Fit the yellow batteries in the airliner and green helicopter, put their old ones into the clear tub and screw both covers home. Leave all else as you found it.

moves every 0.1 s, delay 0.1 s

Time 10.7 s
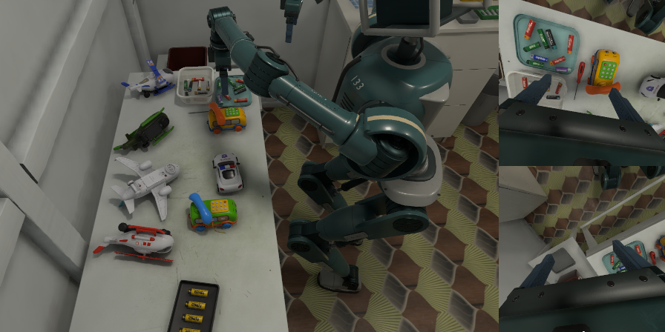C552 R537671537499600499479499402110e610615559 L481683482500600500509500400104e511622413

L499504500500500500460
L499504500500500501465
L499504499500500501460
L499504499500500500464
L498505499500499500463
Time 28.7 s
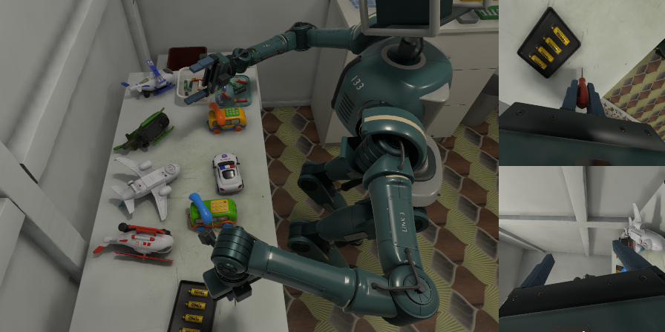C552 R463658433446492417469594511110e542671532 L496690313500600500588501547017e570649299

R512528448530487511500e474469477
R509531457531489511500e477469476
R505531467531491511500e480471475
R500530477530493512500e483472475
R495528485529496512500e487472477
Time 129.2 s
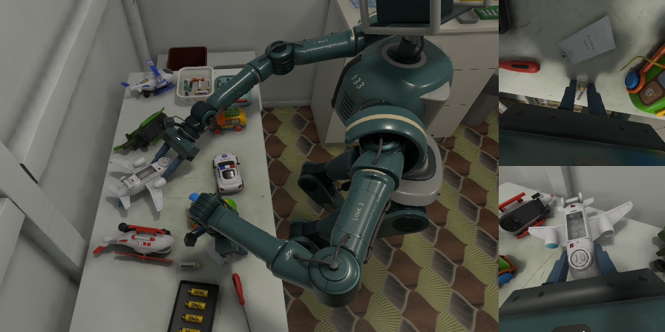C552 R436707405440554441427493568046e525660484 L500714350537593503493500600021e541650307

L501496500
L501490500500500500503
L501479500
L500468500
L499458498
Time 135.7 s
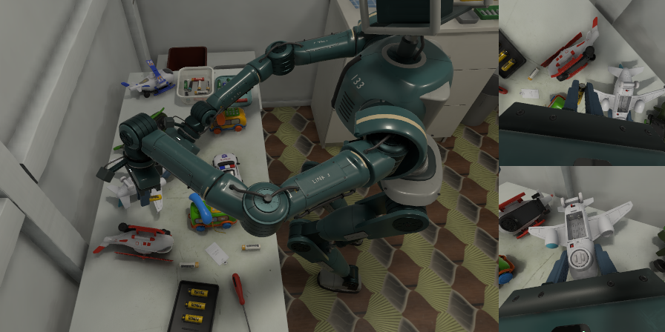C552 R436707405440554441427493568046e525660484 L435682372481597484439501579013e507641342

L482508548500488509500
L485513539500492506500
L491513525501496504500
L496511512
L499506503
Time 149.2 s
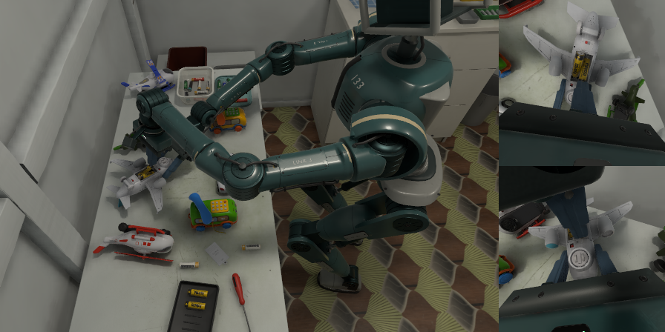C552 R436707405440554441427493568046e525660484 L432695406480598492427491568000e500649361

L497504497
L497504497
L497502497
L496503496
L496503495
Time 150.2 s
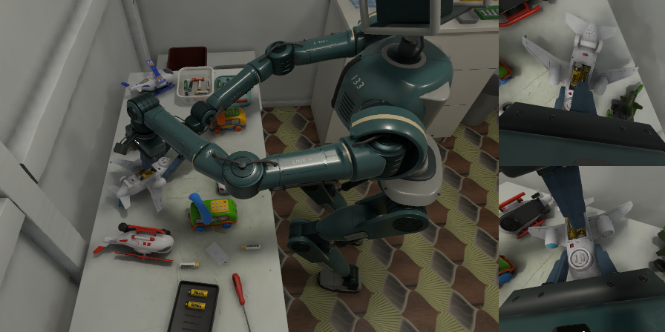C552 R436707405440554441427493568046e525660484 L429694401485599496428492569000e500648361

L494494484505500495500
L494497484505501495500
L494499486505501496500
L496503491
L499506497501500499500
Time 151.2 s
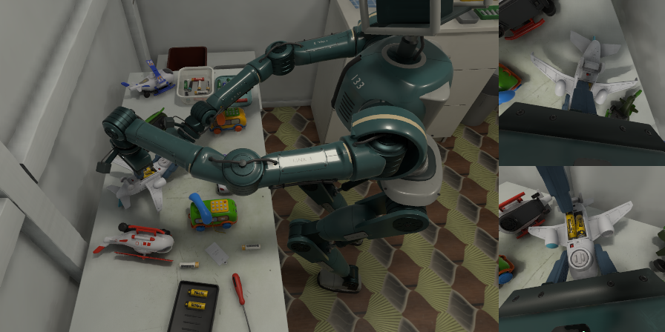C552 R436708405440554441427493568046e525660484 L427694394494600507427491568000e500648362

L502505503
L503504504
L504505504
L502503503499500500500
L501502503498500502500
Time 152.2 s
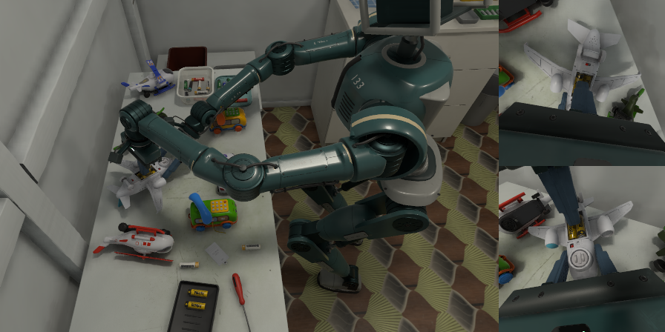C552 R436707405440554441427493568046e525660484 L429697399485599497428491569000e500650360

L501501501
hold
hold
hold
L500501500
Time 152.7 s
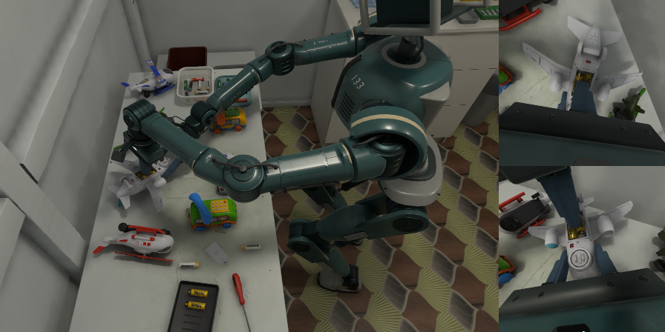C552 R436707405440554441427493568046e525660484 L429697400485599497428491568000e500650360

L499503499499499500500
L499505499
L499506500
L499505500
R500500500 L500500500
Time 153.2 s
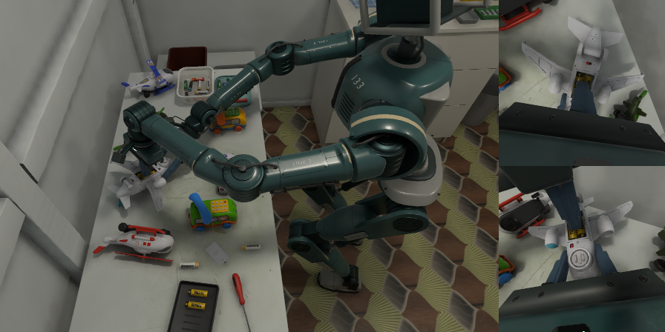C552 R436708405440554441427493568046e525660484 L429699399485599496427492568000e500651361

hold
hold
hold
hold
hold
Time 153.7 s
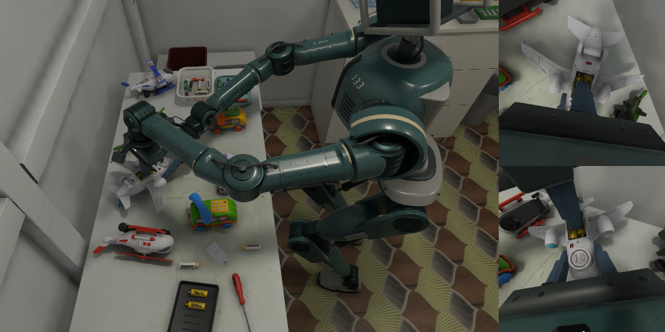C552 R436708405440554441427493568046e525661484 L429699399485599496427492568000e500651361

L501496500
L502492501
L504487502
L505485503
L504486503
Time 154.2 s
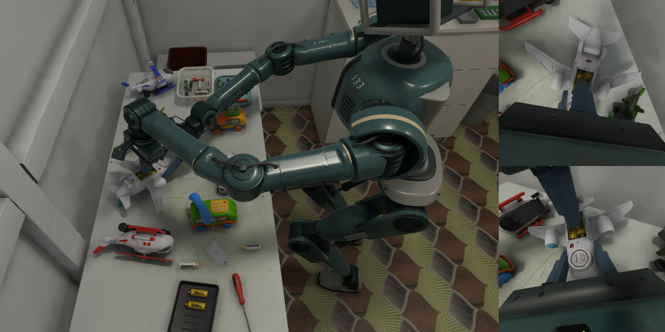C552 R436708405440554441427493568046e525661484 L430695400485599496427492568000e500649360

L503490502500501499500
hold
hold
L500500500
hold
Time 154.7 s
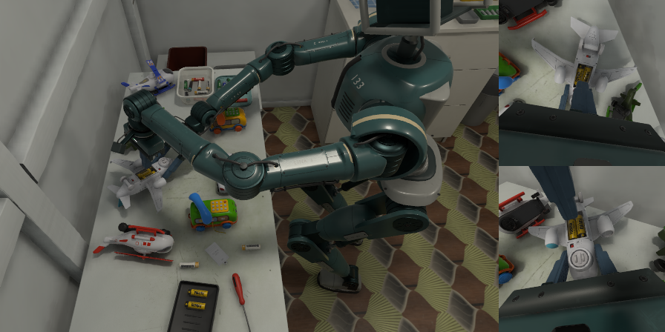C552 R436708405440554441427493568046e525661484 L431691401486599496428492568000e500647360

L501499499
L504494496
L509489491500503500500
L520487479499512499500
L530488467498521497500
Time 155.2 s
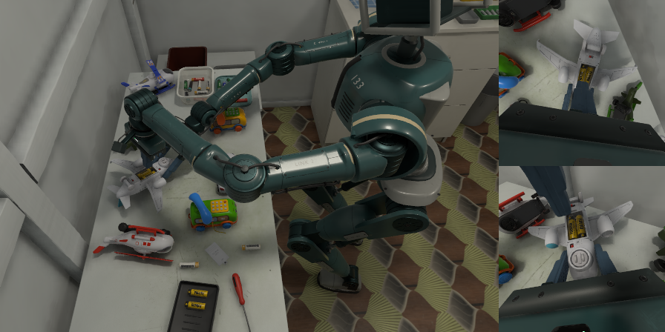C552 R436708405440554441427493568046e525661484 L434688398486599496431492572000e502647352

L538493458497532496500
L543498454496541495500
R500499500 L545500452496544494500
L545500452497546494532
L544500453498546495500
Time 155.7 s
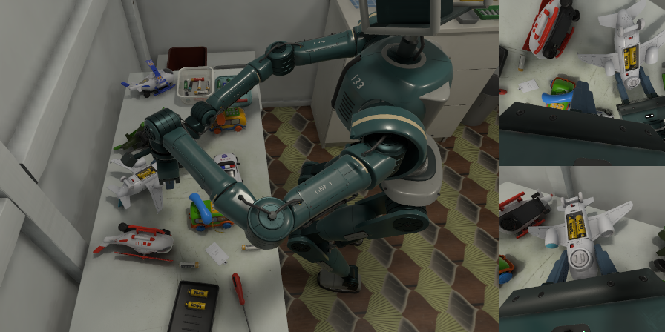C552 R436708405440554441427493568046e525660484 L457685374492600498493501600000e519647324

L544501453498545495540
L543506454499543495536
L539513458500538495500
L530527467500526497500
L522540476499515498500
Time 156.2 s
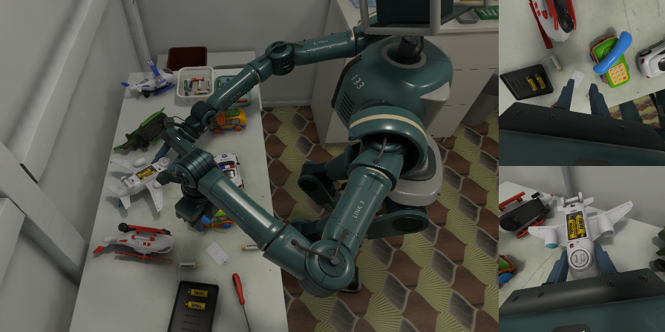C552 R436708405440554441427493568046e525660484 L479690350499600501565500576038e543647306

L515546484
L508543491
L504531495500500500500
L502518498
L501508500
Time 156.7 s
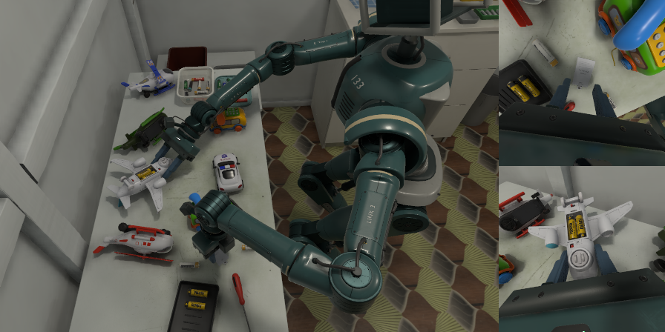C552 R436708405440554441427493568046e525660484 L485710344500600500572500570043e549648304

L500502500
hold
hold
hold
L500500500
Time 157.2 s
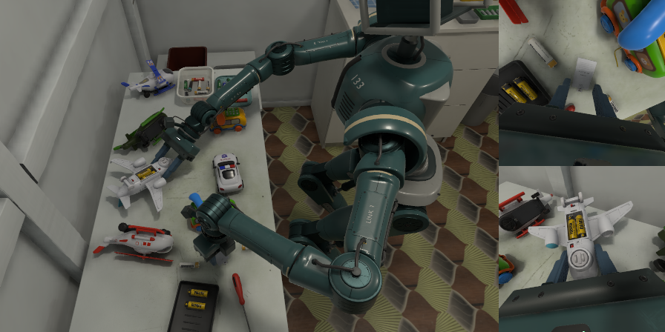C552 R436708405440554441427493568046e525660484 L485712344500600500571500570043e549648304

L500501500
L500503500
L500505500
L500506500500501500500
L500505500
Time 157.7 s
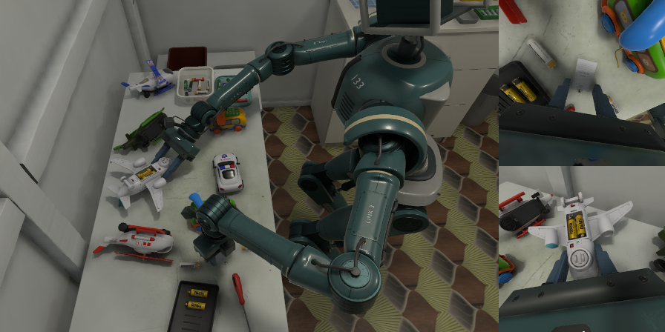C552 R436708405440554441427493568046e525660484 L485713344500600500572500570043e548648304

L500505500
L500505500
L500505500
L500505500
L500500500
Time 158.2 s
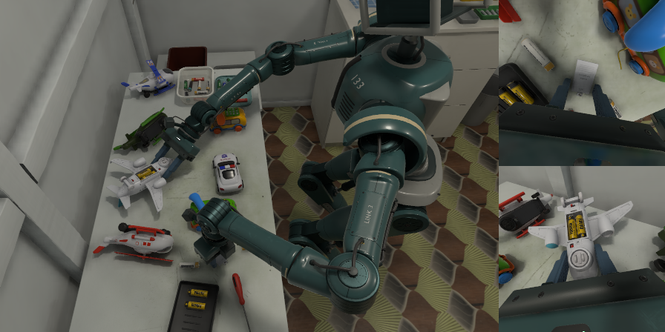C552 R436707405440554441427493568046e525660484 L485716344500600500572500569043e548648304

hold
hold
hold
hold
hold
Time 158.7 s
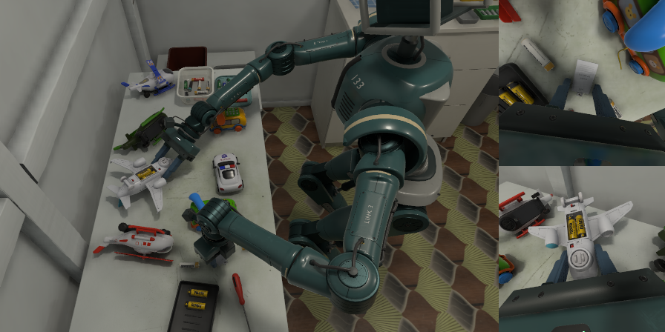C552 R436708405440554441427493568046e525660484 L485716344500600500572500569043e548648304

hold
L500500500500500500460
L500500500500500500460
L499500500500500500461
hold
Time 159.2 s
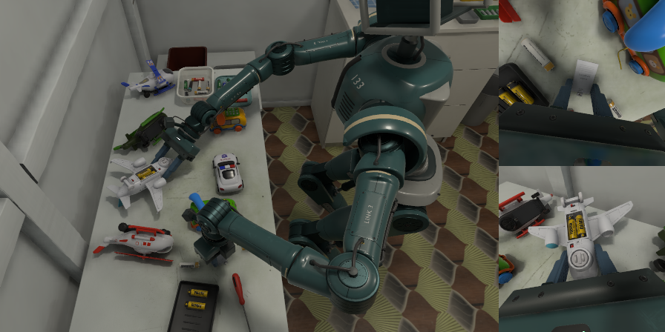C552 R436708405440554441427493568046e525660484 L485716344500600500572500569034e548648304

L500498500
L501488500
L500479500
L500484500
hold
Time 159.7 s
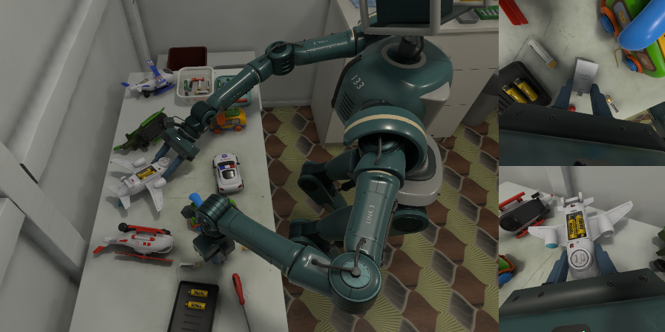C552 R436708405440554441427493568046e525660484 L485711344500600500572500569033e549648304

hold
hold
L500491500
L500480500
L499466502
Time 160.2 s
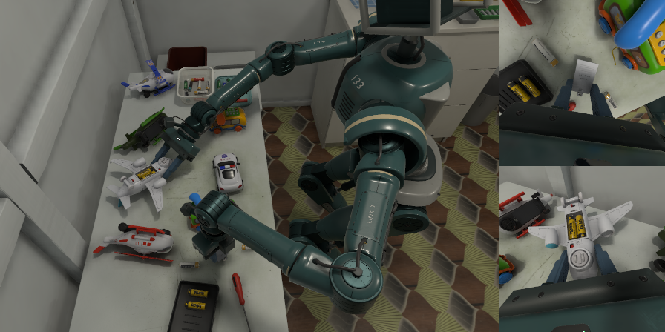C552 R436708405440554441427493568046e525660484 L485708344500600500572500569033e549647304

L497455505500499500500
L491455513500495500500
L483462523501489501500
L475476535500479502500
L469489544500470502500
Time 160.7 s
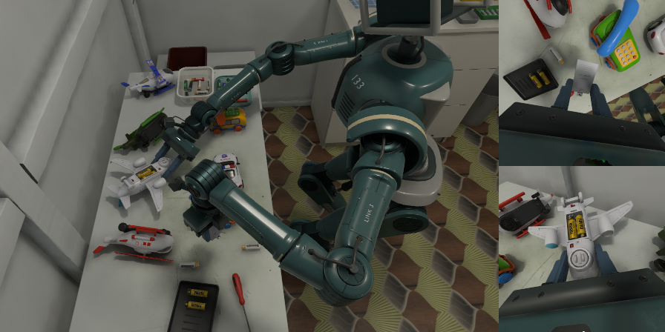C552 R436708405440554441427493568046e525660484 L479685351499600501562500578033e537647309

L465496548501463503500e455501532
L463499549501459504500
L464500549502458505500
L464501550503457505500
L464501549503457505500
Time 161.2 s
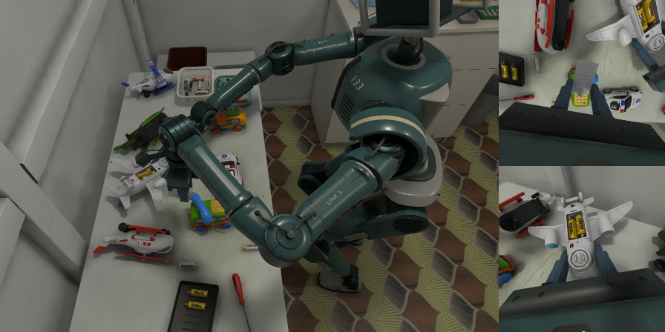C552 R436708405440554441427493568046e525661485 L460683378493600499493500600033e514648330

L464501549503459505500
L465505548503463504500
L468510543503469504500
L475518533503480503500
L482523523502489502500
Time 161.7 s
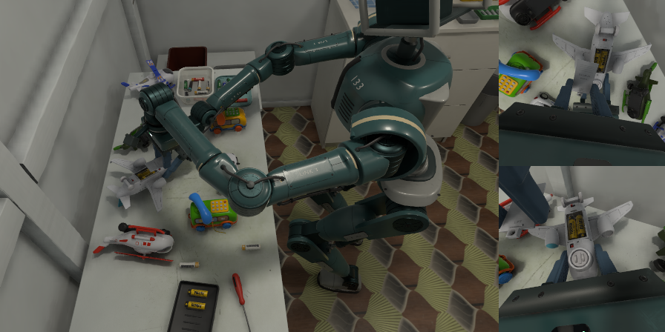C552 R436708405440554441427493568046e525661485 L442685401488599497434494575033e502648352

L490520511
L497513503
L500508501
L500505500
hold
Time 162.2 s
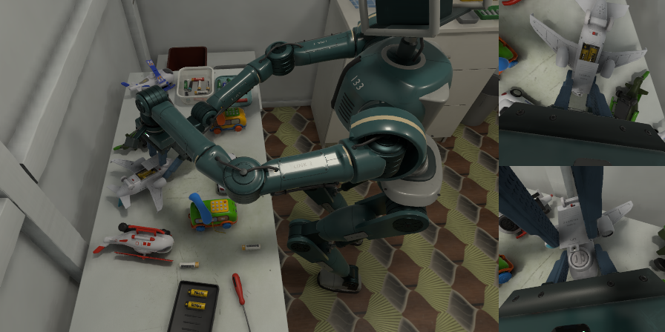C552 R436708405440553441427493568046e525661485 L437693408487599499427491568033e500651359

hold
L499503498
L497503496
L494503493498501501500
L492504491
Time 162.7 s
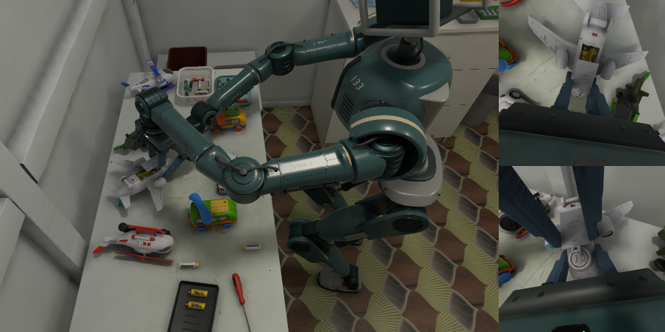C552 R436708405440554441427493568046e525661485 L436694407486599497427492568033e500651360

L491505492
L493506493500501500500
L496505495
L497503497
hold
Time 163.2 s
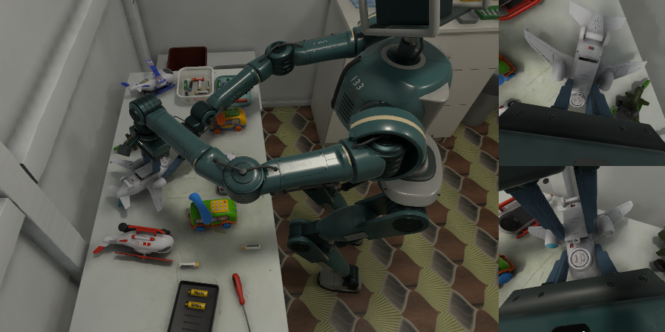C552 R436708405440554441427493568046e525661485 L433697403486599497429492569033e500652360

L500501500
hold
hold
hold
L500501500
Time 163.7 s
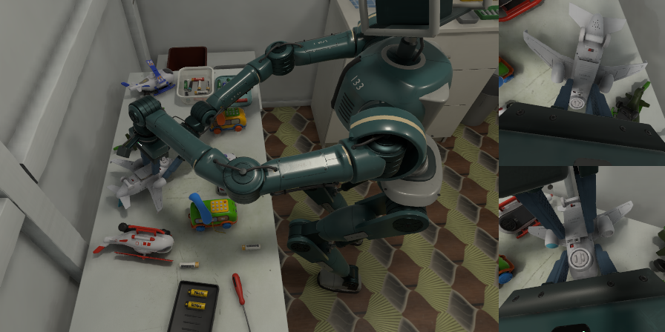C552 R436708405440554441427493568046e525661485 L432697403486599497428492569033e500652360

L499502500
L499503500
L499504500
L499504499
L499504499
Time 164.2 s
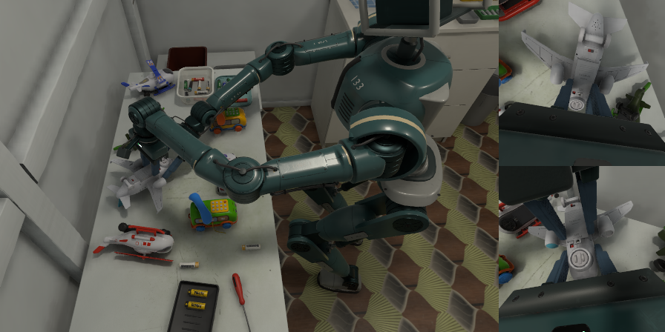C552 R436708405440554441427493568046e525661485 L432698403486599497428492569033e500652360

L501500500
R500499500
hold
hold
hold
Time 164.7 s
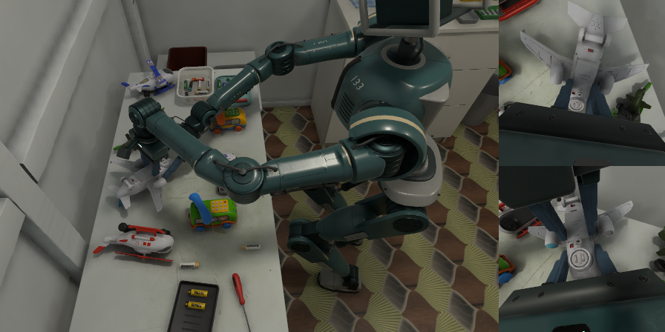C552 R436708405440554441427493568046e525661485 L432699403486599497428492569033e500652360

hold
L500500499500500500514
L500500499501500500507
L500500500
L500500501500500500500
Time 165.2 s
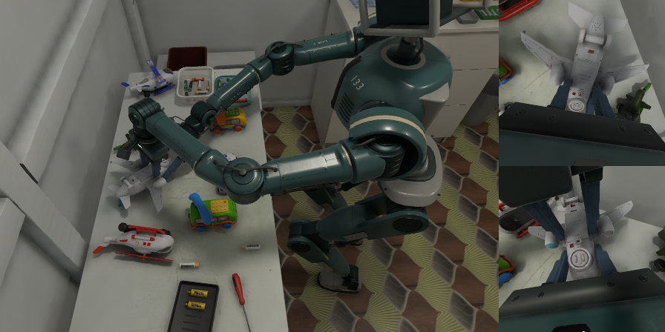C552 R436708405440554441427493568046e525661485 L432699402486599498428491569040e500653360

hold
hold
hold
L501494500500500500496
L502489501500500500486
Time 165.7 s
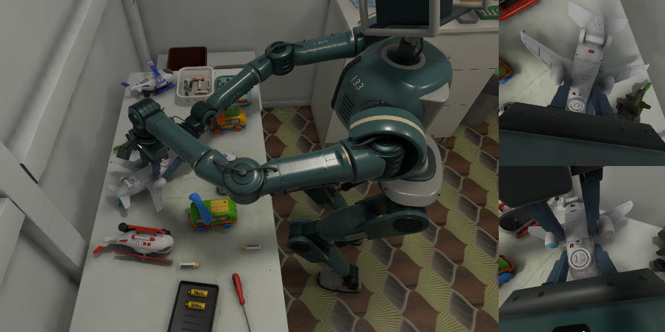C552 R436708405440554441427493568046e525661485 L432699403486599497428492569040e500653360

L502488501499500500500
L501491500499500501492
L500498499499499501500
L499505498
L499507500
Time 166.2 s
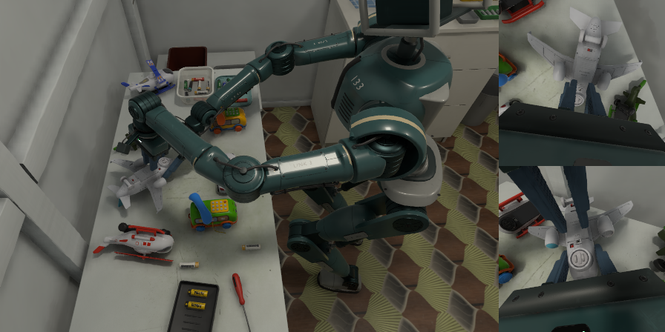C552 R436708405440554441427493568046e525661485 L432694403485599496428492569020e500651360

L499504500
L499501500500499501500
hold
L500500500500500500500
hold
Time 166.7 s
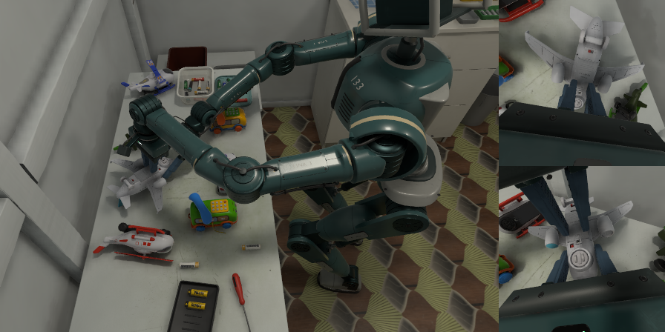C552 R436708405440554441427493568046e525661485 L432696403485599496427492568020e500651360

L500500500
L500501500
L500502500
L500503500
L500504499
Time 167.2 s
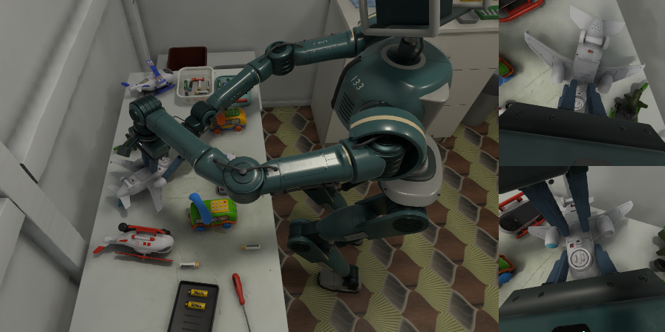C552 R436708405440554441427493568046e525661485 L432697403485599496428492568020e500652360

L499504499
L499503500
L500503501
L500503500
L501501500
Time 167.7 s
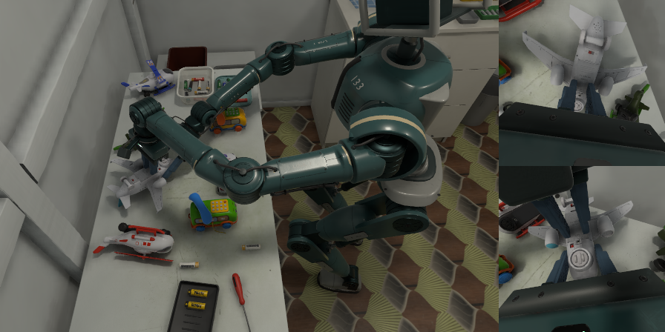C552 R436708405440554441427493568046e525661485 L432698403485599496427492568019e500652360

R500500500 L500500500
hold
hold
hold
hold
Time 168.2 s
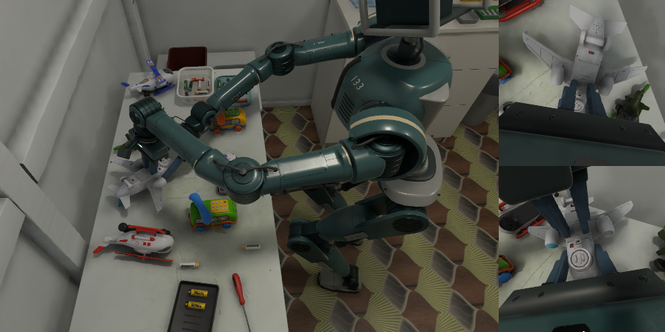C552 R436708405440554441427493568046e525661485 L432698402485599496427492568019e500652360

hold
L501499500
L502492499
L503484496500501500500
L509476489500505500500
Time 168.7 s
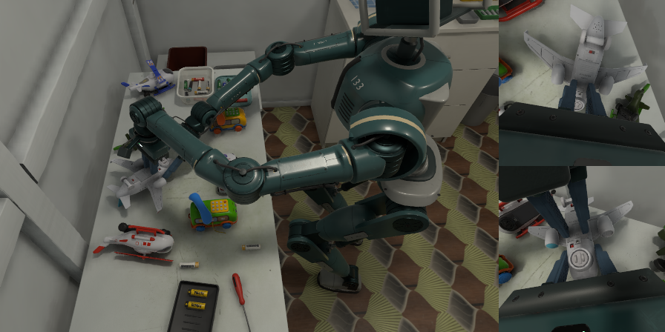C552 R436708405440554441427493568046e525661485 L432696402485599496428492568020e500651359

L517473480499510499500
L526479468498520497500
L533488460497530496500
L538495456496537496500
L539499455495542496500
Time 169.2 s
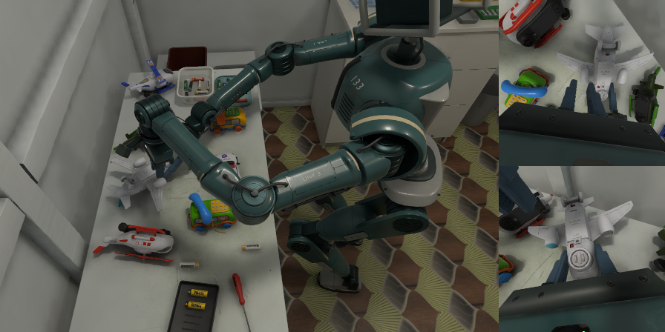C552 R436708405440554441427493568046e525661485 L445686386487599497457497590020e509649337

L539501454495544495500
L540501454496544495500
L540501454497544495500
L540500453497544495506
L539501454498544495500
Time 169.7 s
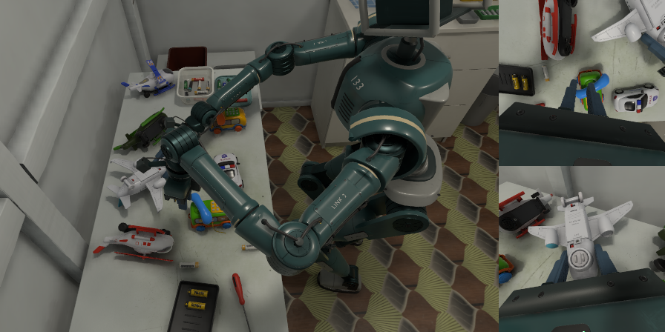C552 R436708405440554441427493568046e525661485 L467685361493600498538504592020e530648314

L539501454499544496508
L538502455499542496500
L537506457499539496500
L532516462499531497500
L526526469500521498500
